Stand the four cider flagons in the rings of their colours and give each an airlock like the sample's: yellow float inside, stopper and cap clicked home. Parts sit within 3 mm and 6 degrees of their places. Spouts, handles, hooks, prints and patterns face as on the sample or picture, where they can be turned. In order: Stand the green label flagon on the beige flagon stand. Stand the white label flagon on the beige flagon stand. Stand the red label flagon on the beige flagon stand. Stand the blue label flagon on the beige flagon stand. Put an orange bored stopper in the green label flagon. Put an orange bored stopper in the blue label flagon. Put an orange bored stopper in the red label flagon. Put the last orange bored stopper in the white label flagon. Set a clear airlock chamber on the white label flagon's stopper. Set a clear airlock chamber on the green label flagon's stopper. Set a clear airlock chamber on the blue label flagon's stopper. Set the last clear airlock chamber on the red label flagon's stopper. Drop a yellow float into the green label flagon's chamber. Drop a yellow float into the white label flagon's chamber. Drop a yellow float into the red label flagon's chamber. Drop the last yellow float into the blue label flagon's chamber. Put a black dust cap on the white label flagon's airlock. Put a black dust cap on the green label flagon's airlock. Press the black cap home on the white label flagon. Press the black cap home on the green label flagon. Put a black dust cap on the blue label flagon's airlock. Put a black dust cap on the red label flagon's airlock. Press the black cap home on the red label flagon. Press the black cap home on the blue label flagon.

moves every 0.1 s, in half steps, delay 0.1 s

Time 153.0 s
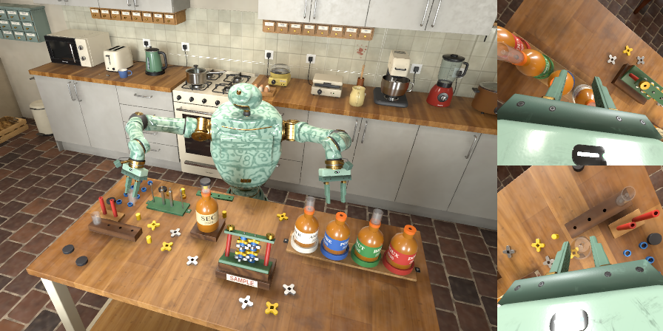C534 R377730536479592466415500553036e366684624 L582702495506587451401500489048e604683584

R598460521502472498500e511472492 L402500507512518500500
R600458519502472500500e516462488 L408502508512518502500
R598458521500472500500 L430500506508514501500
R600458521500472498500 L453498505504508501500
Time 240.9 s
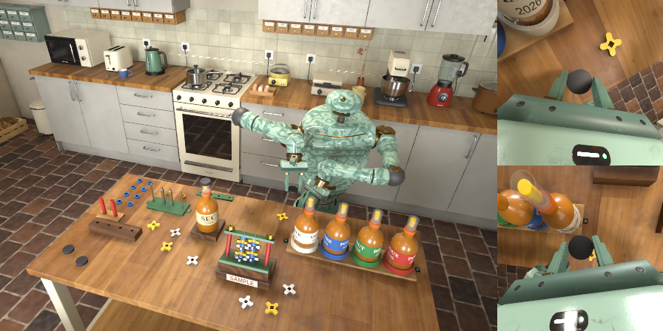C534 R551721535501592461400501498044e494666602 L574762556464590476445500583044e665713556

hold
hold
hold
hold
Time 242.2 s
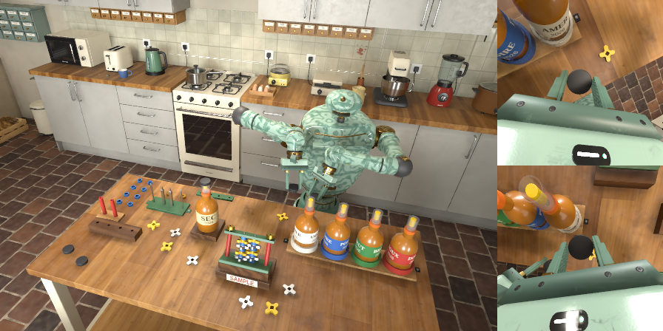C534 R551717535502592461400501496044e494665603 L579738551464590475441500581044e670698555

R540452451500470502500 L536414465500490498500
R544474448500470500500 L543418458500486500500
R535488455500476500500 L552426451498482500500
R523496469500484500500 L559440444498478500500
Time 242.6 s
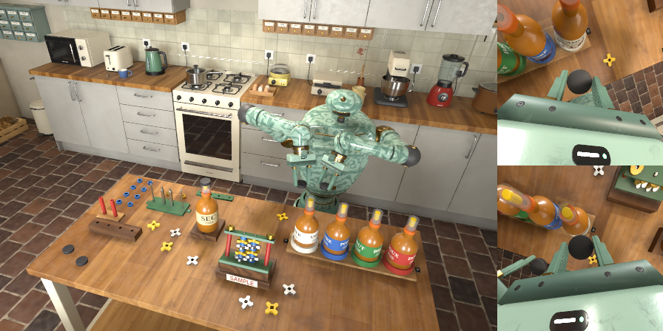C534 R559707525510592462403500476044e502660596 L587719543467590472435499576044e676686557

R512500486 L566452439500476500500
R505500497498498500500 L571464434500474498500
L573478432500472498500
L575488430498470500500e542500506
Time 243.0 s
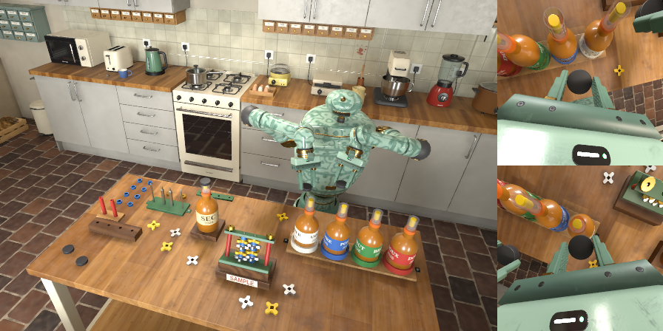C534 R563706521512592463405500468044e504660592 L602708530473590467422500563044e686679559

L578496429498470500500e536508503
L577500431500470498500
L573500434500472498500
L566500441498474500500
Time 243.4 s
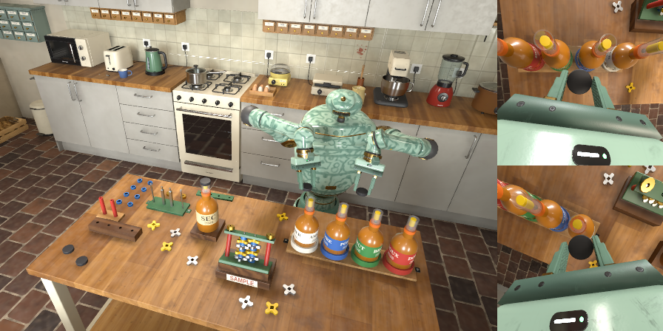C534 R563706521512592463405500468044e504660592 L619706514481590462410500544044e694680560

L549500455498480500500
L532498473500488500500
L516498486500494500500
hold
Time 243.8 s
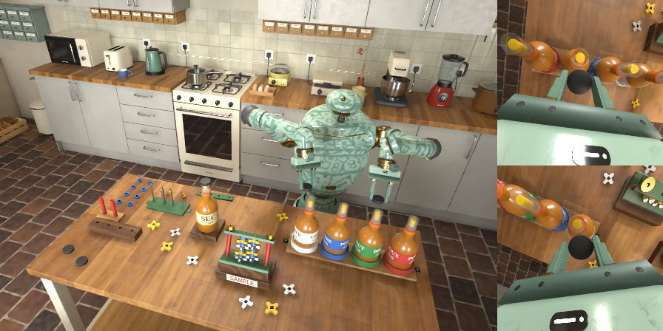C534 R563706521512592463405500468044e504660592 L630706504487590459404499530044e697680561

hold
L500498502
hold
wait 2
R500500498494500497500 L498500498492500501500
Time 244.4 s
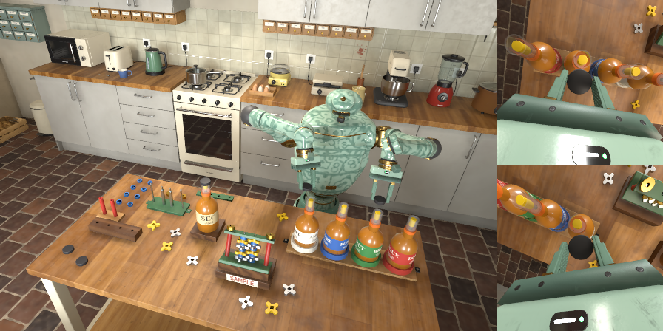C534 R563706521512592463405500469044e504660592 L631706503487590459404499529044e698680561

R503500492487500494500 L497500493485500504500
R506500489481498493500 L496498489481500505500
R508502487477498492500e477526507 L494498487477500507500
R508502485475500492500 L494498485474498508500
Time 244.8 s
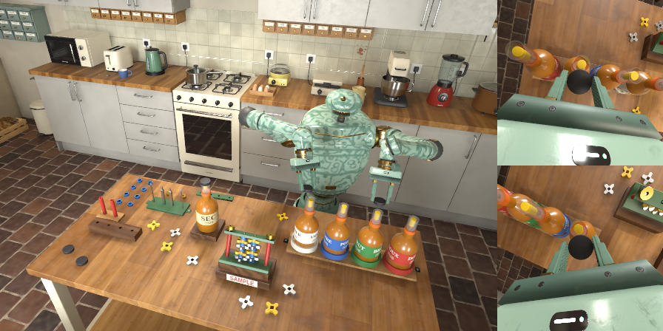C534 R563707519516587453405500468044e502662593 L630706501485584449404500529044e700682561

R506502485475500490500 L494498485474500508500
R506498485475498490500 L496498487474500508500
R506500487477498492500 L496500487477500507500
R506506485481500495500 L494506485481500505500
